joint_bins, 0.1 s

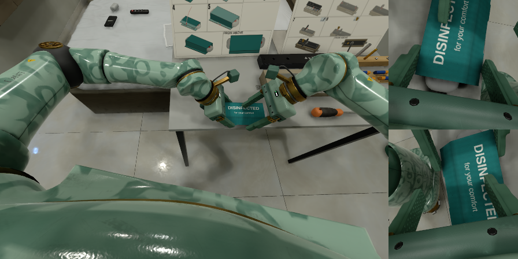R joints 67 47 -64 110 -111 88 -71, 439 -113 46, -17 55 -82, 98 19 -7, 80. L joints 82 27 -94 109 -128 51 -8, 453 -56 20, 11 -63 -76, -98 -17 0, 81. Torso joints 242. Base. Camera 168 12 453, 42 8 -91, 20 -98 0

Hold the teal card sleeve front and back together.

128 128 128 128 128 128 128 185 128 128 128 127 130 128 126 172 128 128 128 128
